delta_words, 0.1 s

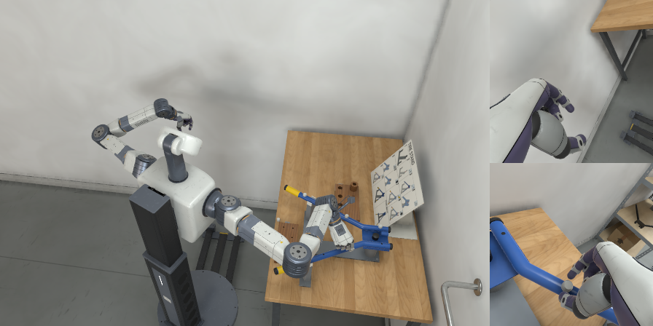R 392 1462 994, 24 97 9, 35 0 -94, 12, tips 15 28 124, 15 66 125, 6 44 64, -10 42 57, -22 41 52. L -343 1342 1634, 0 100 0, -68 0 -73, 24, tips 15 -19 124, 15 -74 125, 6 -43 74, -10 -40 66, -21 -39 60. Base. Camera 2425, -2 70 72, 100 3 0

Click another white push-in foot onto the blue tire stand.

R down 1 tipaway 0 open 4t500497500i500503500m500499507r500500505l501498506 L right 0 open 1t500500500i499500501m500500499r500500500l500500500 B500500500
